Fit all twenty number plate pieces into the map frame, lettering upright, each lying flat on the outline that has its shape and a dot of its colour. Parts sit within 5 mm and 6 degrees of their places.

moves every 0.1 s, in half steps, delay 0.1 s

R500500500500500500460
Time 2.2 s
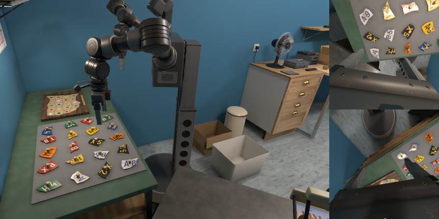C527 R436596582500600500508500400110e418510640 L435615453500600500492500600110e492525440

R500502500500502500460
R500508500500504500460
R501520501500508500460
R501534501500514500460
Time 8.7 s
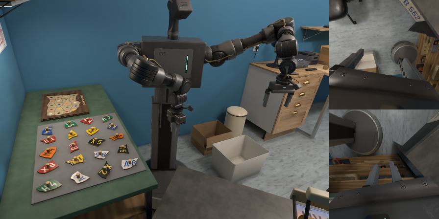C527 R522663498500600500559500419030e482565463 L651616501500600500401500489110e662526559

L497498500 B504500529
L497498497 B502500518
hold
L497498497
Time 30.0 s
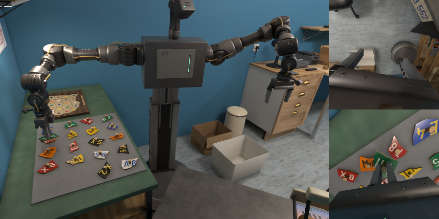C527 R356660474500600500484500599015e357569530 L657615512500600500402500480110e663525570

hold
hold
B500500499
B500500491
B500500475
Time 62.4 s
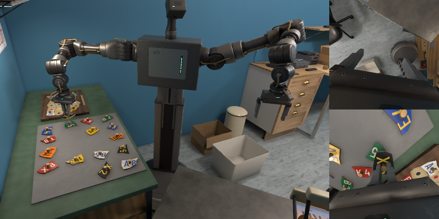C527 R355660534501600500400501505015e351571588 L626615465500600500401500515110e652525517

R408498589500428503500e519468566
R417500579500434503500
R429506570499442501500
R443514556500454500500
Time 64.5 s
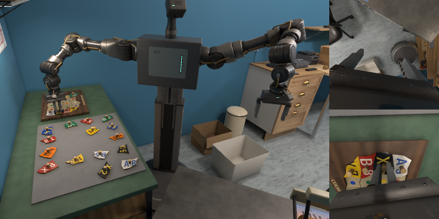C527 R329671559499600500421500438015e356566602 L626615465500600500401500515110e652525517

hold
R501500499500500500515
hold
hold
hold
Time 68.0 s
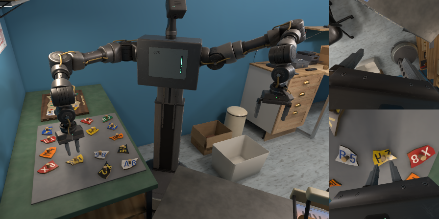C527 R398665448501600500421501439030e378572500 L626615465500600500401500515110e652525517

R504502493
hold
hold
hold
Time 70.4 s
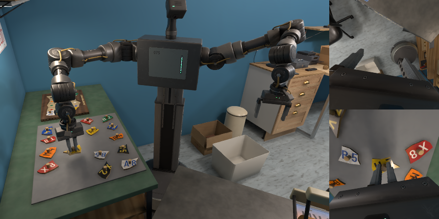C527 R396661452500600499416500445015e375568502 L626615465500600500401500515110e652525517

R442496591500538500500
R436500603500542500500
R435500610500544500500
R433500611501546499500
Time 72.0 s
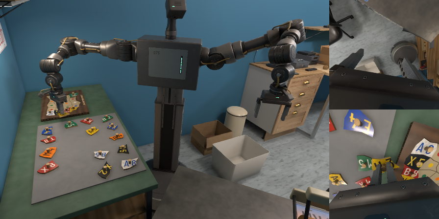C527 R344660539500600499423501564015e352569592 L626615465500600500401500515110e652525517

R433498608501546501500
R433500605501544501500
R440502595500540500500
R447506585500536500500
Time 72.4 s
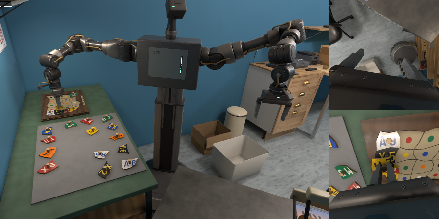C527 R331660561500600499447501585015e358567608 L626615465500600500401500515110e652525517

R460512567501528501500
R469520548501522501500
R481528531501514501500
R489532517500508500500
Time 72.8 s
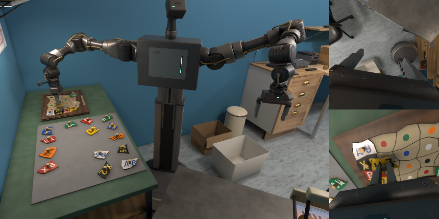C527 R323664574500600500465500594015e361567613 L626615465500600500401500515110e652525517

R496528507
R499520501
R500510500
R501504499
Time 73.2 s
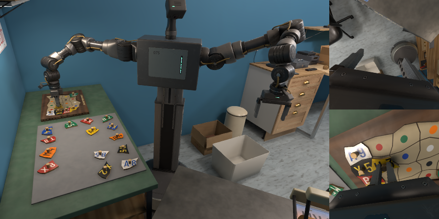C527 R322668575500600500466500594015e360568612 L626615465500600500401500515110e652525517

hold
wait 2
R500500500
R500502500
R500508500
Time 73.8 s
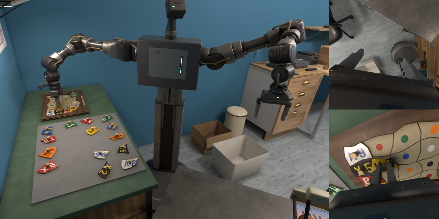C527 R323668575500600500466500594015e360568612 L626615465500600500401500515110e652525517

R500512500
R501512499
R501508496
hold
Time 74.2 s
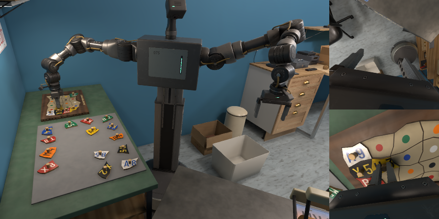C527 R323671575500600500466500594015e360568611 L626615465500600500401500515110e652525517

R501502499
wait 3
R500500500500500500515
hold
hold
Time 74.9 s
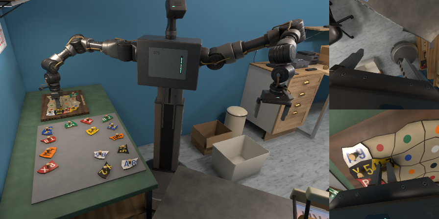C527 R323671575500600500466500594015e360569611 L626615465500600500401500515110e652525517

hold
hold
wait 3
R500490500
R500480500
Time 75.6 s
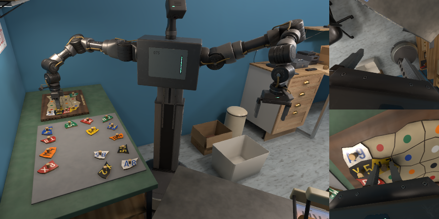C527 R323671574500600500466500594030e360569611 L626615465500600500401500515110e652525517

R501470496500498500500
R504466490e503496508
R508470474500498500500
R512478459500496500500
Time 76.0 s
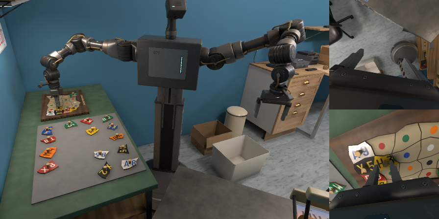C527 R323665573500600500465500594030e360567612 L626615465500600500401500515110e652525517

R519486438500492500500
R526492419500490500500
R530498401500490500500
R533500389500488500500
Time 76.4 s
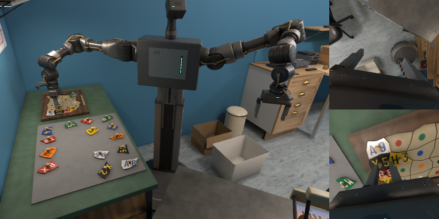C527 R327662560500600500460500592030e358567607 L626615465500600500401500515110e652525517

R536500384500486500500
R537500382500486500500
R537500379500486500500
R537500379500488500500
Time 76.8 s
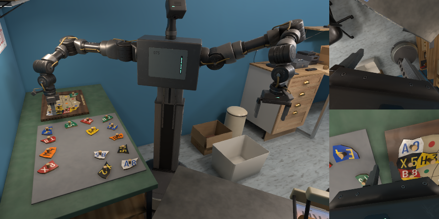C527 R334662536500600500452500587030e352568591 L626615465500600500401500515110e652525517

R538500381500488500500
R538500381500486500500
R537500382500486500500e499504387
R536500384500486500500e506498388
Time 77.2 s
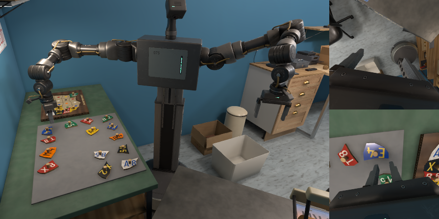C527 R341663512500600500444500583030e349571570 L626615465500600500401500515110e652525517

R531502396500488500500
R529506408500490500500
R523510428500492500500
R516512446499494501500
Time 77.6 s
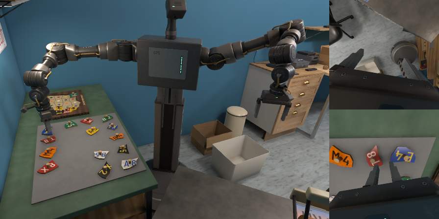C527 R348663491500600500437500578030e351571549 L626615465500600500401500515110e652525517

R511510466
R505506483
R503504494
hold
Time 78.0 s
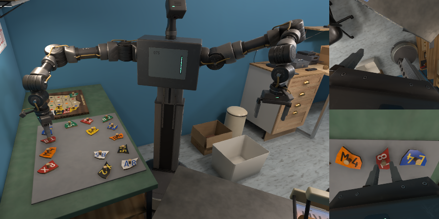C527 R349665485500600500436500577030e353572540 L626615465500600500401500515110e652525517

R500500500
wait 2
R499512499
R499526499
R499534499
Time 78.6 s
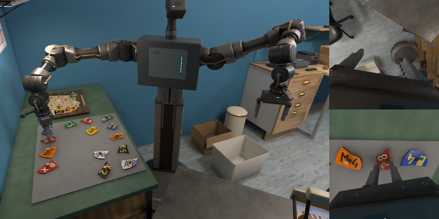C527 R349668485500600500436500577030e354573540 L626615465500600500401500515110e652525517

R500532500500498500480
R500522500
hold
R500502500
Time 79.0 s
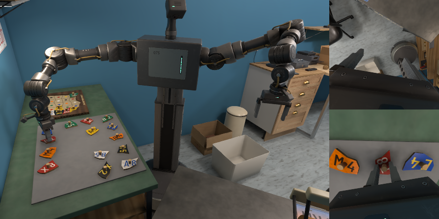C527 R349673485500600500435500576020e354575538 L626615465500600500401500515110e652525517

hold
hold
R500500500500500500495
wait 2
R500486500
R499470501
R499454504500504500500
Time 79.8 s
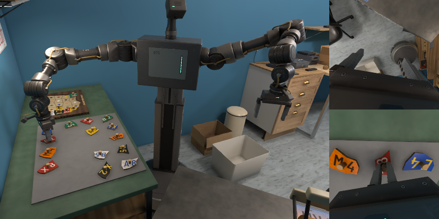C527 R349671484500600500435500576015e354574539 L626615465500600500401500515110e652525517

R499448513500506500500
R496454530500512500500
R492466548501520499500
R488478572501530499500
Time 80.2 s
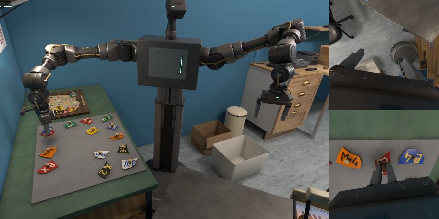C527 R349662488499600499440500580015e352571546 L626615465500600500401500515110e652525517

R485488592501540499500
R481496613500548500500
R480498626500554500500
R480500635500556500500
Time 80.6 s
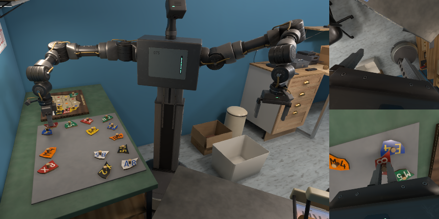C527 R346660504499600500461500592015e349570561 L626615465500600500401500515110e652525517

R480500637500558500500
R477500640500560500500e520494631
R479500636500560497500
R479500639500560497500
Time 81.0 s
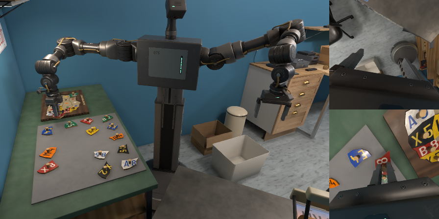C527 R342659535499600500506500600015e353568594 L626615465500600500401500515110e652526518

R479500639500558500500
R477498640501558501500
R477498637501558501500e551486597
R477500635500558500500e555496593
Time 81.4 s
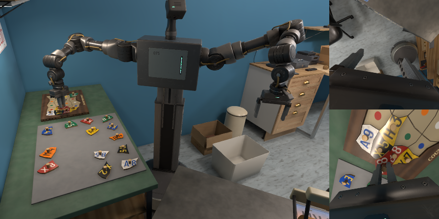C527 R338659564500600500546500589015e363565616 L626615465500600500401500515110e652526517

R479502636500560500500e556496583
R479500636501560499500e555498576
R479498630500556500500
R481502619500550500500
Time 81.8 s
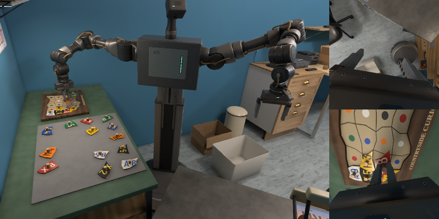C527 R333659591500600500578500563015e374565631 L626615466500600500401500515110e652525517

R483506609501546501500
R485512584501536501500
R489520562501526501500
R495528537501516499500
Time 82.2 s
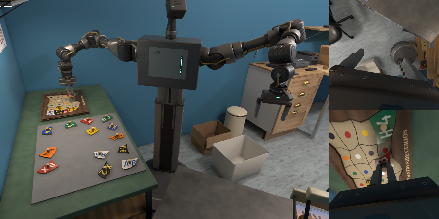C527 R331661610500600500592500539015e379565636 L626615466500600500401500515110e652525517

R496534521500510500500e500526503
R496530507e497526500
R500522503
hold
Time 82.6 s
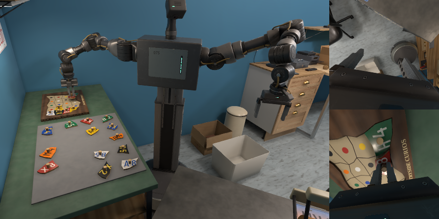C527 R330667615500600500595500531015e379570637 L626615465500600500401500515110e652525517

hold
hold
R500500500
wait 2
R500502500
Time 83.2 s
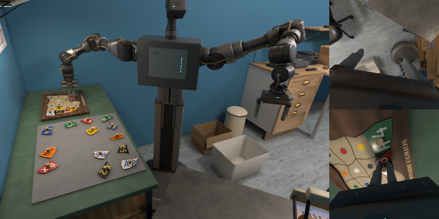C527 R330668615500600500595500532015e379570637 L626615465500600500401500515110e652525517

R500506500
R500512500
R500514503
R501512507
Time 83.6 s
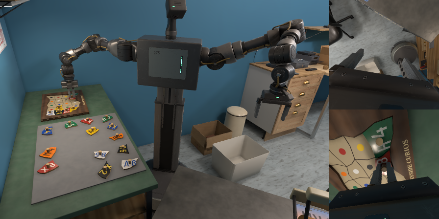C527 R330670615500600500595500532015e379571636 L626615465500600500401500515110e652525517

R503506508
hold
hold
R500500500
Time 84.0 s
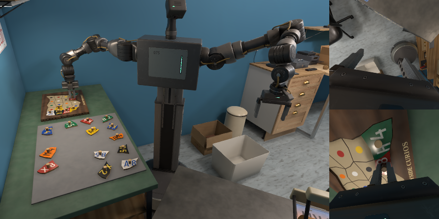C527 R330671616500600500595500532015e379571637 L626615465500600500401500515110e652525517

hold
R500500500500500500515
hold
hold
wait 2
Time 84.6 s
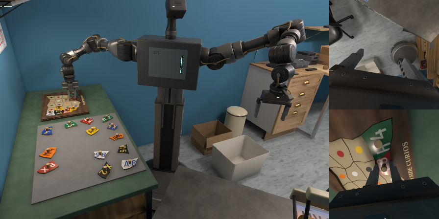C527 R330671616500600500595500532030e379571637 L626615465500600500401500515110e652525517

hold
R500492500
R500482500
R501470496
R504466487
